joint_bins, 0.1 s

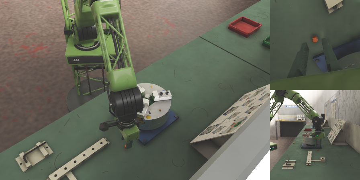R joints -14 38 95 0 46 82, 866 206 35, 1 0 -100, -92 -38 -1, 33. Torso joints 567. Base. Camera 1359 180 838, -69 7 -72, 8 100 2

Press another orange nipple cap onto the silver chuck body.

128 128 128 128 128 128 81 128 128 128 128
